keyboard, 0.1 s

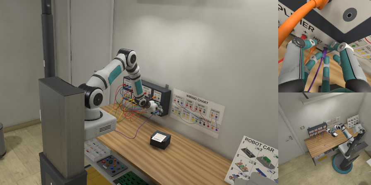R 214 755 1677, 61 56 56, 51 26 -82, 48, tips 0 -47 147, 26 -8 147, 21 28 147, -3 14 147, -10 -9 146. Base. Camera 1688, 3 34 94, 100 -9 0

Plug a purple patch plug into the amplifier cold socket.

> w1 x16 thumb 0 5 -1 middle -1 -1 0 ring -1 1 0 little -1 -1 0
